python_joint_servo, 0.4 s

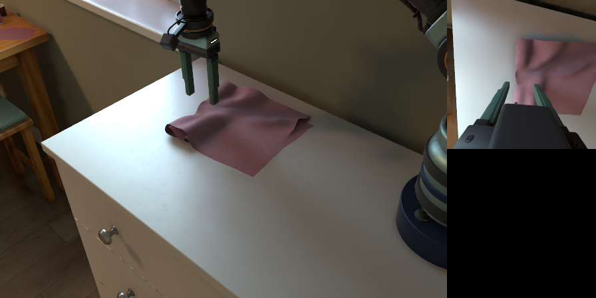R joints 41 53 71 56 88, 397 -342 1000, 0 0 -100, -78 62 0, 52. Camera 334 549 1573, 2 -78 -63, -100 1 -5
arm.servo_j([0.711, 0.924, 1.241, 0.978, 1.533])
arm.gripper.move(0.052)

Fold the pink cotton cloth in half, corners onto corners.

arm.servo_j([0.714, 0.999, 1.230, 0.913, 1.514])
